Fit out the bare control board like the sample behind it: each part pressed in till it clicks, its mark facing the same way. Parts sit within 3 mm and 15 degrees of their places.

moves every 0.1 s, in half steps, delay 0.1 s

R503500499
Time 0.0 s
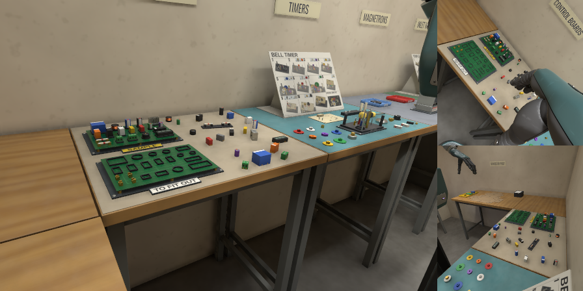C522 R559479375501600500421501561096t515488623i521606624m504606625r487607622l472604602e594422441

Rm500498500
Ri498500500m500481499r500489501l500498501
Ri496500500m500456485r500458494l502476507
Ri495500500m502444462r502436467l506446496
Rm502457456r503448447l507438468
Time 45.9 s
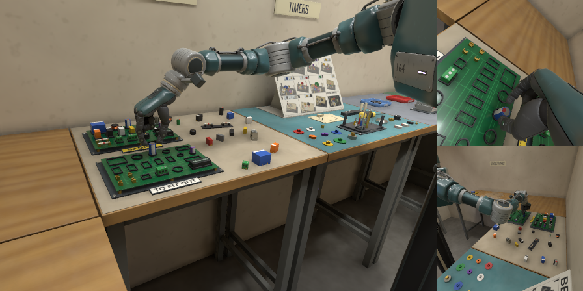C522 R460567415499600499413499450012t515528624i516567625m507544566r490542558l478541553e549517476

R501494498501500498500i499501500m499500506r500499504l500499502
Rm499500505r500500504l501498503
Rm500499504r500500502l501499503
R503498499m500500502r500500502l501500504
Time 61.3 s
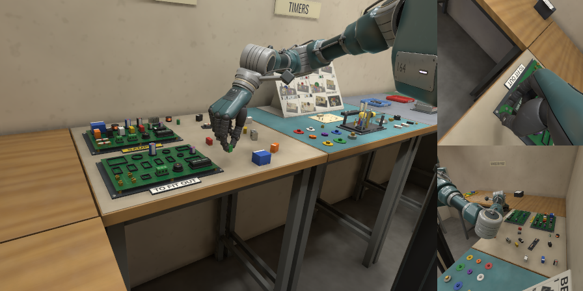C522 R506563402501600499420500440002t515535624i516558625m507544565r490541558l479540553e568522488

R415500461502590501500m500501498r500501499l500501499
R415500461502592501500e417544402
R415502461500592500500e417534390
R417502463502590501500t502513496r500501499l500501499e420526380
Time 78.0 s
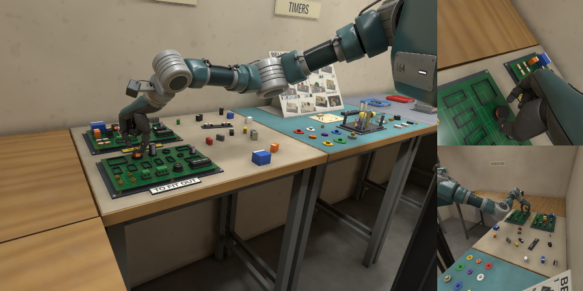C522 R451570409500600499411500546017t516524624i515569626m506544574r490540566l479539559e539529451

Rt499504500i500494500
R501502498
Rt500504500i500494500
Rt500504500i500493500
Rt500504500i500494500
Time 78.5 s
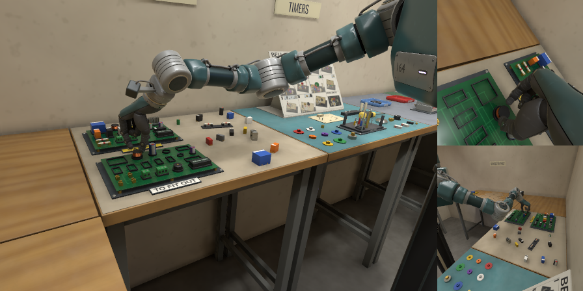C522 R451570410500600499411500546010t515528624i515564626m506544574r490540566l479539559e539529451

Ri501493500
Rt500504500i501493499
Rt500504500i501493499
R504502498t500504500i501494499
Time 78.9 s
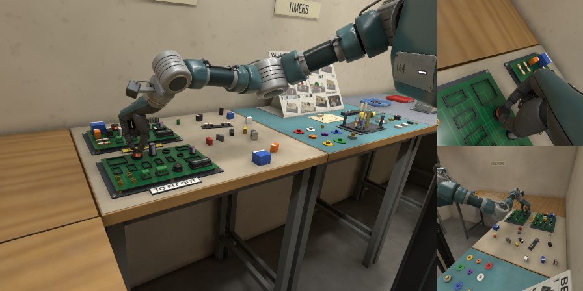C522 R451570410500600499411500546002t515533624i516555626m506544574r490540566l479539559e539529451

R504508498t500504500i500497500
R504514498t500504500
R506522499t500504500i500499500
R507530500
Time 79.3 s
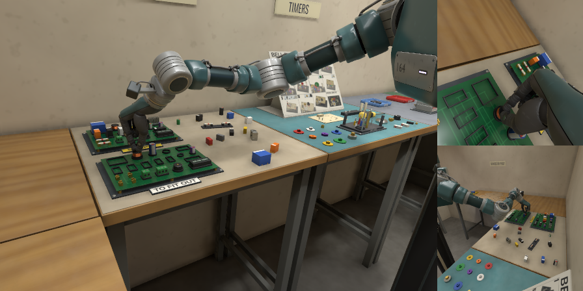C522 R451570409499600499411499546000t515537624i517551625m506544574r490540566l479539559e540530451

R508534503t501507498i501493498m500500499
R509536501m501500497r500501498l500500498
hold
Rm500500497r500500497
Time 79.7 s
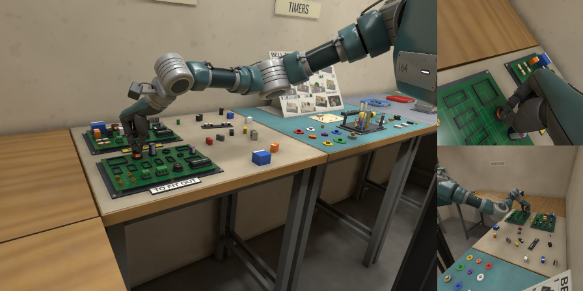C522 R451571409497600499411498546000t515537625i517550625m506544572r490540565l478539558e540530451

Rr500500498l501501498
hold
R507524500501500496500t501505498i501496498
R504504498501500498500t500499499i499505500m500500501r500500501l500500501
R504482508500498500500t500491500i498515501m500500503r500500502
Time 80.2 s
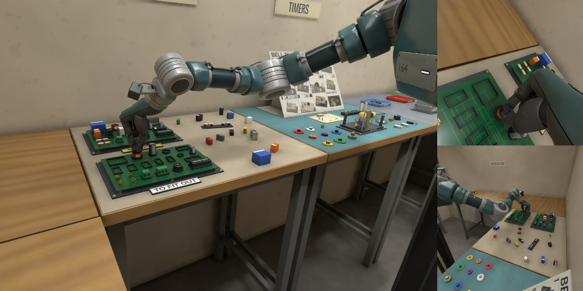C522 R451571409498600499411499546000t515537624i517549625m506544570r490541562l479540556e540530451

R508456527501496503500t500489501i498519501m500500504l500500502
R517438565501490503500t500491500i498517499r500500502l500500502e518472566
R523438605500478500500t500495500i499508499r500500502
R527456635501466498500i500503500
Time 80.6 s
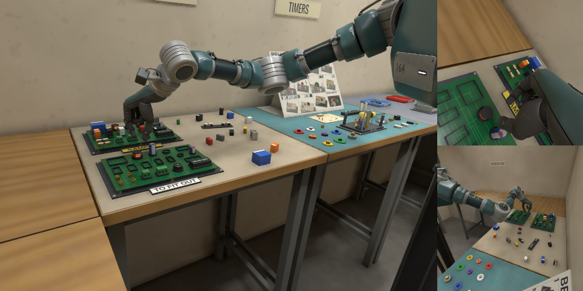C522 R453561421497600499408498539014t515527624i515567625m506544574r490541565l479540559e544526463

R529478646501456498500l500499501
R530494644501448498500
R529498646501446498500
R529502646501446498500
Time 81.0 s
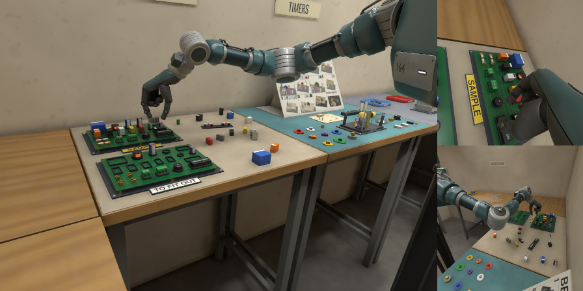C522 R458559451499600499400499506015t515526624i515568626m506544574r490541566l478539559e560520483

R529508646501448498500
R527530644501452498500
R529562643501458498500
R526574622500468500500
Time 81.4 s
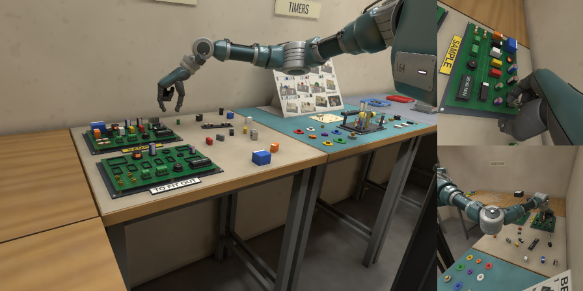C522 R463565481500600499404500474015t515526624i515568626m506544574r490541566l478539560e569517490

R519560586502480501500
R511534544502490501500
R506514516
hold
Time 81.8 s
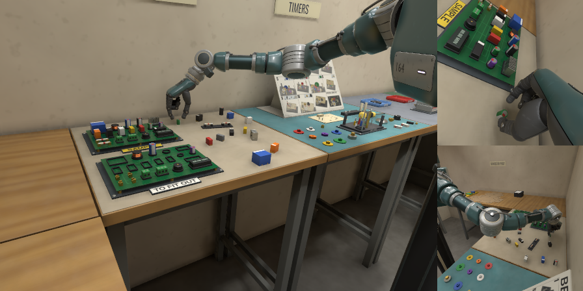C522 R466574494499600498406499465015t515526624i515568626m506544574r490541566l478539560e568519489

hold
hold
R502510497t500505500i500494500
R504520498502498501500
R505518496t500505500i500494500
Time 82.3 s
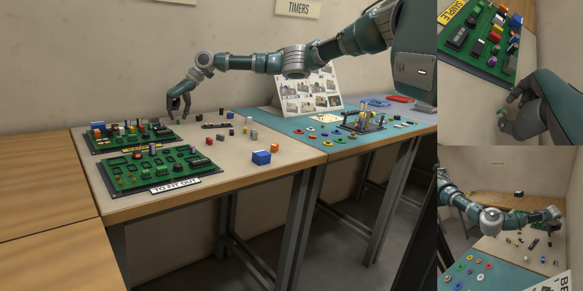C522 R466575494500600499406499465012t515528624i515566626m506544574r490541566l478539560e568520489

Rt500504500i500494500
Rt500504500i500494500
Rt500504500i501493500
Rt500502500
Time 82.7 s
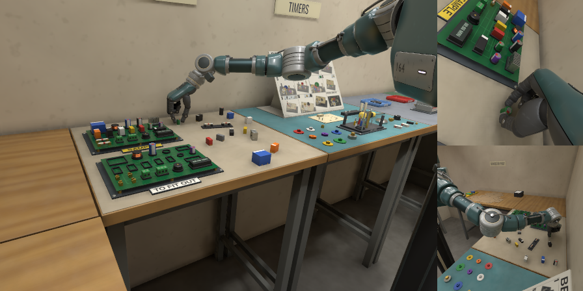C522 R466577494499600499407499464004t515532625i516559626m506544574r490541566l478539560e568521489

Rt500504499i501494498m500500499
R501500498t501508497i501492496m500500497r500500497l501500497
Ri501493497
Rt501511497i501491497m500500497
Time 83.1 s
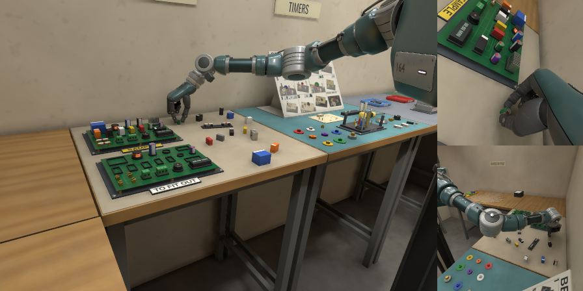C522 R466577494499600499407499464003t515533624i516557625m506544573r490541564l479539558e568521488

Rt501510498m500500497r500500497l501500497
Rm500500497
Ri502490497m500500497r500500497
R503494495m500500497r499500497l500500498
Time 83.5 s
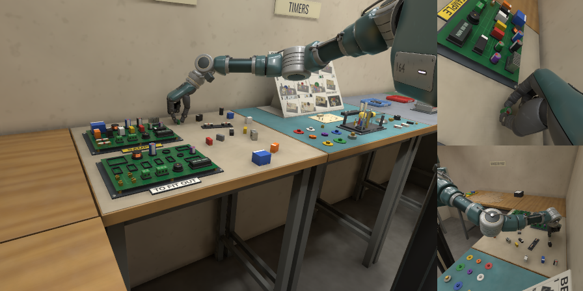C522 R466577494499600499407499464002t515534625i516557626m506544569r491540561l479539555e568521488

R504478481500504500500i502489497m500500497e508488510
R507458458500510500500m500500497r500501497l500501498
R512448421500524500500
R518452389500538500500m500500497r500501498l500501499e532494517
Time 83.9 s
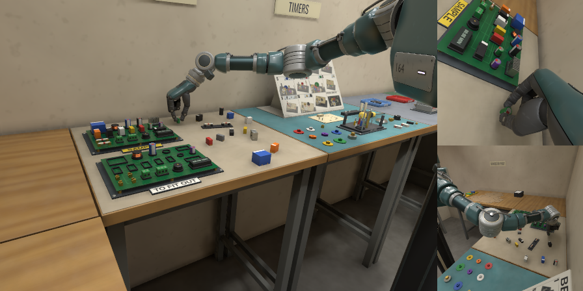C522 R466572489499600499405499468002t515533625i516557626m506544566r490541558l479540553e572518492

R519470373500548500500e519510504
R519486373499554502500
R518498370497558501500m500501499r500501499l500501499
R519500365497562501500
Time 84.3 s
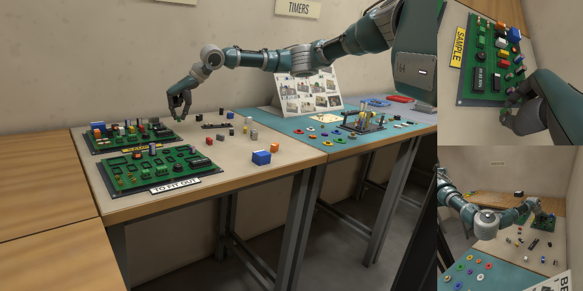C522 R471567464499600500400499501002t515533625i516557626m506545563r490541557l479540552e574521491

R520500361500564500500
R521498359500566500500
R521500362500562500500e425552408
R520504364500556500500e424544398
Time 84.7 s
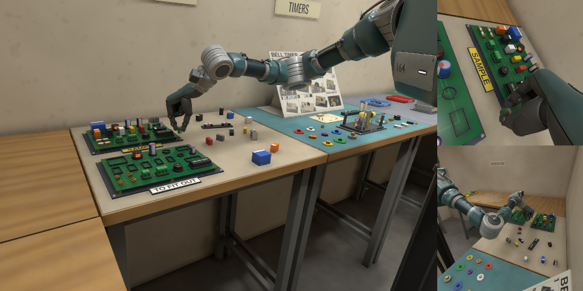C522 R475567437499600499410500544003t515533625i516557626m506545563r490542556l478541551e561532476

R519512387500542500500
R514522420500526500500
R509522458
hold
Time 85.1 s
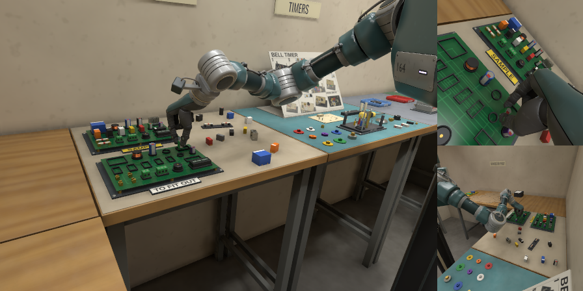C522 R478570417499600499424500565003t515533625i516557626m506545563r490542556l478541551e553539462

hold
hold
hold
R501502498502504501500
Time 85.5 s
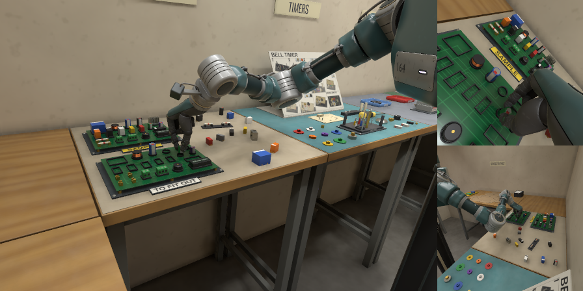C522 R478571416499600499424500565003t515533625i516557626m506545563r490542556l478541551e553539462

R501506498503506502500
R502510497
R501512498502502501500t502510497i501490497r499501499l500501500
R501510498
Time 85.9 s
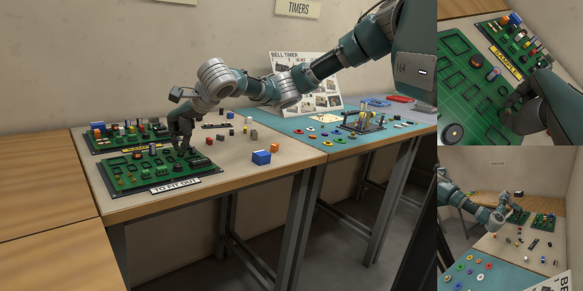C522 R478573416498600501426498567003t515533625i516557626m506545563r490542556l478541551e553540461

R501508498
hold
hold
R501502498t501507498i501492497
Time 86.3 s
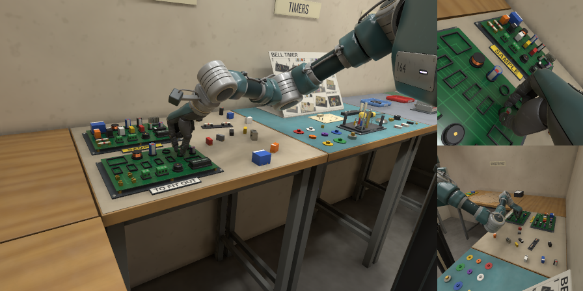C522 R478573416498600501426498568002t516534624i516557626m506545563r490543556l478542551e553540460

R501500498t500502499i500497499
Rt500499500i500501500
Rt500499500i500502500
Rt500499500i500502500
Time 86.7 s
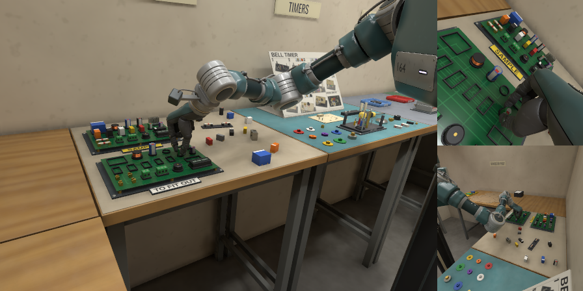C522 R478573416498600501426498568005t516532625i516558626m506546563r490543556l478542551e553540460

R504498498t500498500i499503500
R504490498t500495500i499507500m500499502r500499501l500499501
R504484498498500499500t500494500i499508500m500501504r500499502l501498504
R502478497t500497500i500505499m500499505r500500505l500499503
R502480497498500496500t500501500m500499507r500499504l501498506
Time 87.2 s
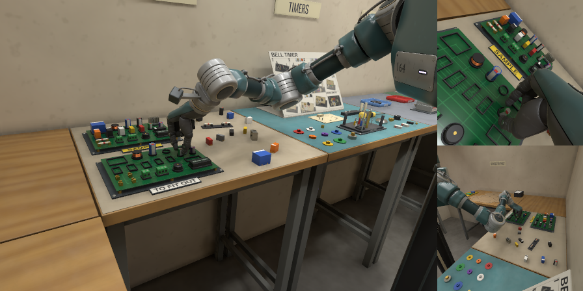C522 R478572416499600500426499568013t515527625i515565626m506545566r490542557l478541553e553539461

R501486496m500497505r500499507l500500503
Rm500500503l500500503
R501498498m500500502r500499504l500500502
Rm500500502r500500502
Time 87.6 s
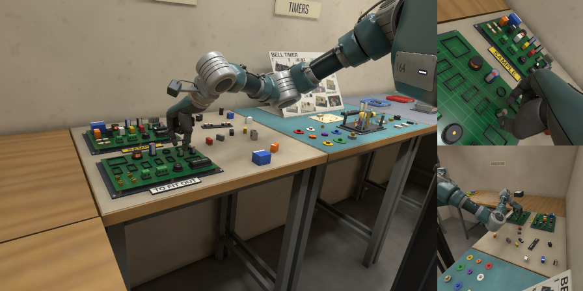C522 R478569416500600499426501568011t515528625i515566625m506544571r490541564l478540557e552539460

Rm500500502
R503500499t500506500i500496500m500500502r500500501l501499501
R504502501
Ri500496500
Rt499505500i500495500
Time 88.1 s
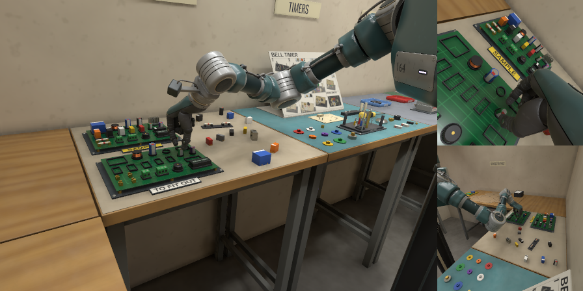C522 R478570416500600499426501568005t516533625i516563625m506543574r490540566l479539559e552539461

R501500498t499505500i500495500
Rt500505500i501495500
Rt500505500i501495500
Rt500505500i500495500
